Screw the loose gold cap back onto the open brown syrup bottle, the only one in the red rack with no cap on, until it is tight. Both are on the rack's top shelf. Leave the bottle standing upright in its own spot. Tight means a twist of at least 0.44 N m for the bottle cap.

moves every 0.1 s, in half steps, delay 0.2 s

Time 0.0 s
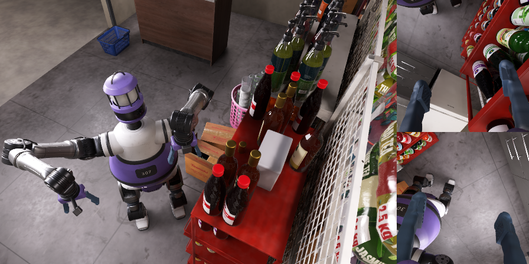C552 R388751349500600500405500469100e322717390 L489716385500600500595500531100e505699454

hold
R500494500 L500494500
R500480500e500482500 L500480500e500482500
R500466500e500464500 L500466500e501464502
R501462502e499458498 L500462500e502456503
R500472500e499468498 L501470502e502466503
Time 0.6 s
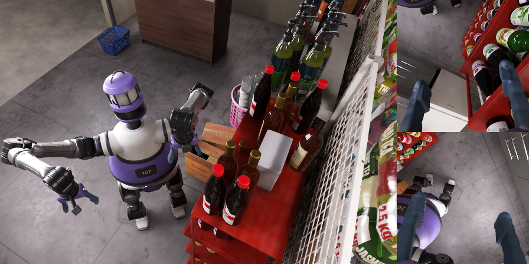C552 R388748349500600500405500469100e323716390 L489713385500600500595500531100e504698453

R499486498e500484500 L500484500e501482502
hold
R500500500
L500500500
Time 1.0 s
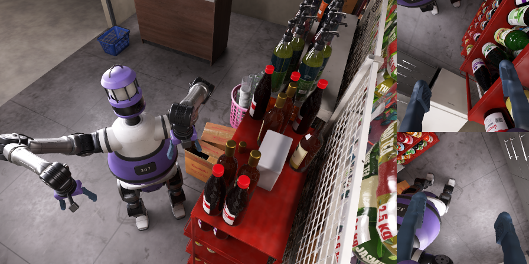C552 R388743349500600500405500469100e322709390 L489708385500600500595500531100e505691454

hold
L500500500500500500460
L503496498497492502460
L506492495492482503460e520504503
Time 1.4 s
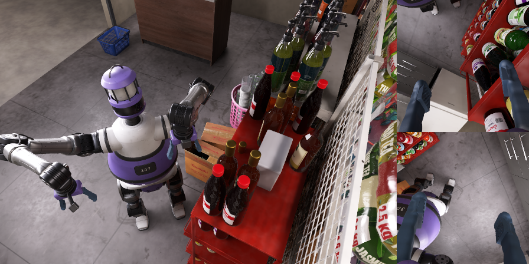C552 R388743349500600500405500469100e322709390 L489708385500600500595500531100e505691454

L514482492485468506500e536510506
L520476490478452511477e543512511
L525470490473444514500e544514517
L525468487472440515500e543514518
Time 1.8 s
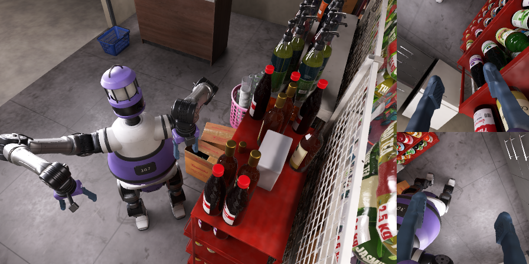C552 R388743349500600500405500469100e322709390 L492705384497600491587507548060e509692454

L525468487472438515500e541514520
L526468488472438515500e540514521
L530466491470438517500e532512524
L531466492470440517500e525510528
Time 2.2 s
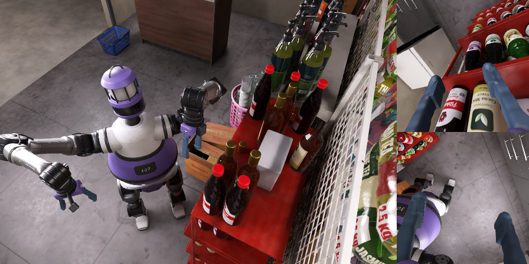C552 R388743349500600500405500469100e322709390 L497698381495595468555529578058e518695458

L530466493469440515500e525510524
L529466496467440516500e527512517
L530466498466440517500e527516513
L533468498466440517500e525516507
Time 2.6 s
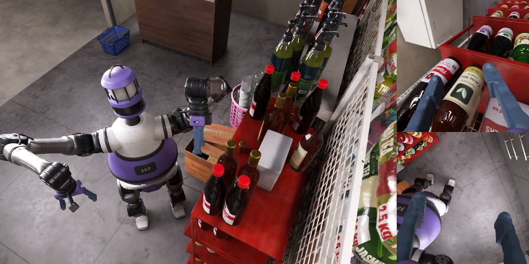C552 R388743349500600500405500469100e322709390 L504690379504584446511553584058e524697463

L533468498466442517500e523514501
L532468499466444517500e517510503
L533470501463444517500e512506506
L535472504463444517500e507504507
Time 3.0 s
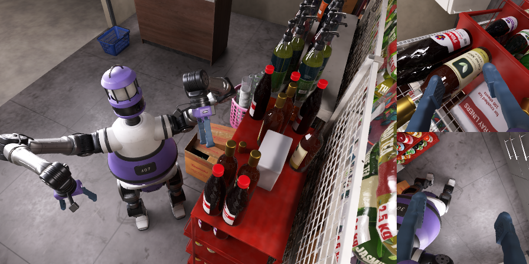C552 R388743349500600500405500469100e322709390 L511683379522569431469572563058e530700465

L535474507461444518500e504504502
L535474507460444516500e499500506
L535474507459446515500
L534476510457446516500
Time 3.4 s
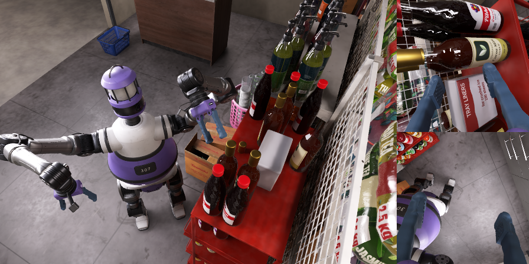C552 R388743349500600500405500469100e322709390 L519677380544553427440578520058e532702466

L537480513457448516500
L535480514456448514500
L536482516453448514500
L534484517452450512500
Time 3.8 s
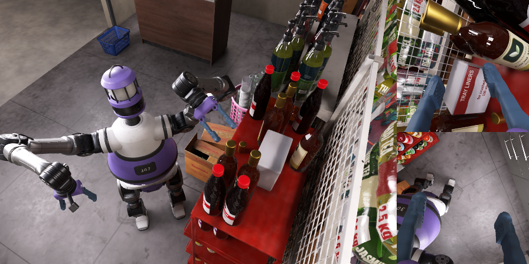C552 R388743349500600500405500469100e322709390 L527672382567537436433568470058e530700468

L536484519452450512500
L534486520451450511500
L532490521453452510500
L532490524451452508500
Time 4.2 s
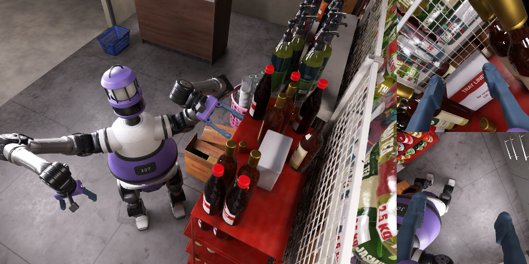C552 R388743349500600500405500469100e322709390 L535668386586524454448542425058e527698467

L538492522455456506500
L546494516461462504500e493498487
L561498506476472500500e503504490
L574502496488482497500e516510491
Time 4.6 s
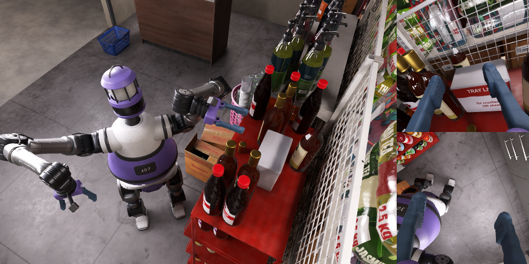C552 R388743349500600500405500469100e322709390 L543666391596517479477509403058e524697463

L582504490495488496500
L585502488498492494500
L584502486500492493500
L585504488501492494500
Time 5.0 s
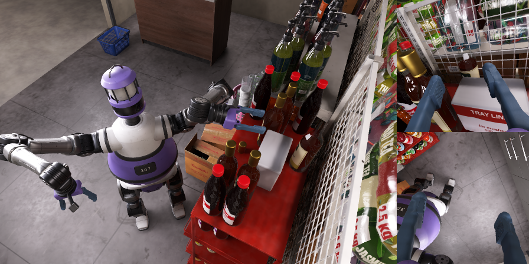C552 R388743349500600500405500469100e322709390 L559666390599514491491500400058e527699461

L582504488501494494500
L578502488500494493500
L560502491498494494500
L540502494499496496500
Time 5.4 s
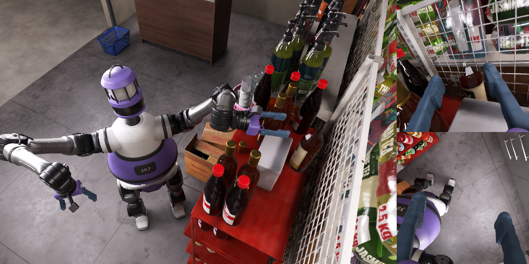C552 R388743349500600500405500469100e322709390 L578667387599510497496500400058e531702457

L516500496
L504498499
hold
hold
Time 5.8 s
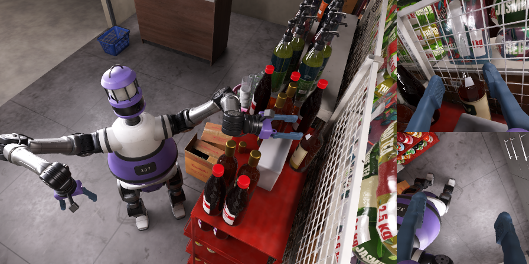C552 R388743349500600500405500469100e322709390 L585667386600507499499500400058e533705455

L507498500500500497500
L517496500501498494500
L533494501500498490500
L546492502501498487500e518518494
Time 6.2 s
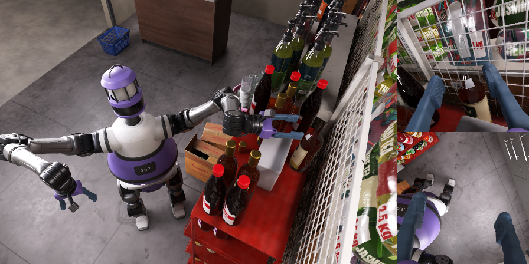C552 R388743349500600500405500469100e322709390 L587667386600506499499500400058e533705455

L554490503499496486500e519520492
L556490502498496484500
L550490501501496484500
L543492501501498487500
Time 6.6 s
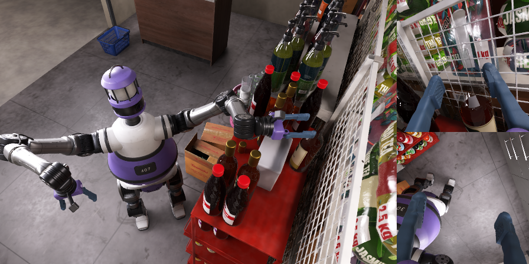C552 R388743349500600500405500469100e322709390 L597665386600496502502500400058e536708454

L537494500500498490500
L530496501501498492500
L520496500501500494500
L512498499499500496500
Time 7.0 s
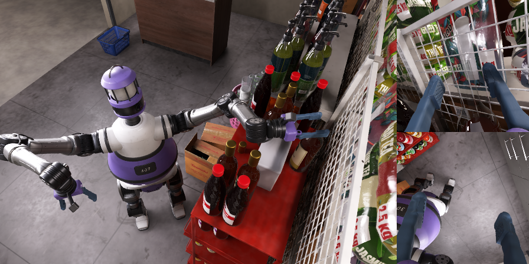C552 R388743349500600500405500469100e322709390 L606663386599487504504500400058e538710452

L504500499
hold
hold
L500498500500500500460
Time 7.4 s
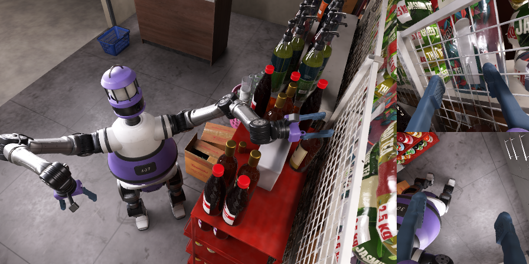C552 R388743349500600500405500469100e322709390 L609663386599485504504500400058e539711452

L500498500500500500460
L500500500500500500460
L500500500500500500460
L500500500500500500466
hold
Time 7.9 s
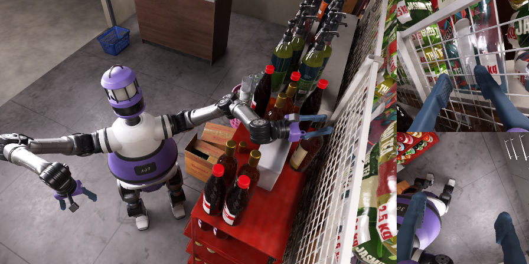C552 R388743349500600500405500469100e322709390 L609663386599485504504500400021e539711452

hold
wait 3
R507496503498498497500 L498494501
R514490505495496494500e495508494 L500488503
R521484509493492490500e493512490 L500470503499502498500
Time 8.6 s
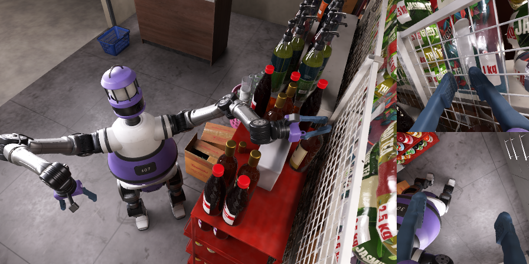C552 R388743349500600500405500469100e322709390 L609663386599485504504500400019e539711452

R527480513491488484500 L496450505500506497500
R530476518489486481500 L493438507500510497500
R533474518489486481500 L494428512500514497500
R536474516489486481500 L498428514499516496500
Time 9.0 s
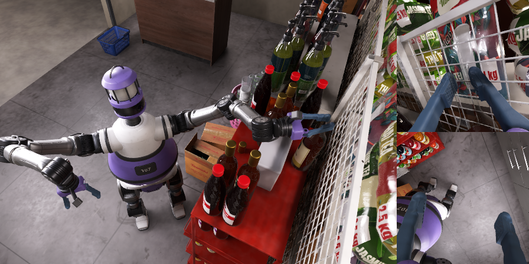C552 R393740350508600495407506463100e321711389 L610658386599485503503500400019e537710450

R536476516489486481500 L498436514499516496500
R536476516488486479500 L496442518500516497500
R534474517488486479500e493512490 L490442524500516497500
R533474518489486481500 L485442531500518497500
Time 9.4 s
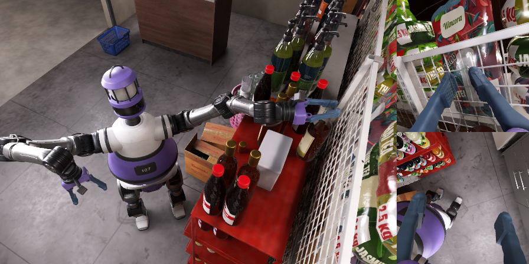C552 R401734354523597488413515453100e320711390 L610644388598482492492500400019e533707449

R534476517489486481500 L483444532500520497500
R536474516488486479500 L480446534500522497500
R536474516488486479500 L475448533499524496500
R536474519489486481500 L464452526499526496500
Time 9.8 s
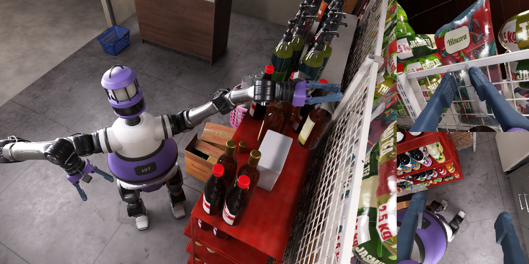C552 R410728357538591483422522442100e319712388 L608633394596482478478501402019e531704453

R534474517489486481500 L459458515499526498500
R534474517489486481500e500498503 L453464497497524500500
R533474515488486479500 L448470483497520500500
R534474517488486479500 L446476473497518500500
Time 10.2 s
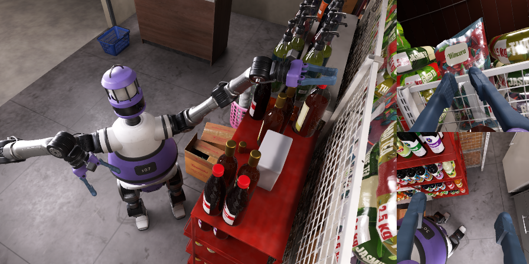C552 R419723361553582479432526432100e319713388 L602624400590481460460501408019e530702460

R534474517489486481500 L446482470497516500500
R534472517489486481500 L445486468497514500500
R536472516488486479500 L443486472498514501500
R536472519488486479500 L438488478500512500500
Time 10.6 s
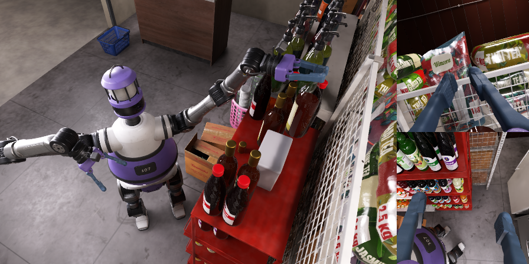C552 R427717364566572479444529422100e319713387 L591619395583480448447499415019e527700459

R533474518487486482500e505498496 L431490483500512500500
R534474520487486482500e506498498 L429492490500510500500
R536472519488486479500 L426494497500510500500
R534472517488486479500 L427500501502510499500
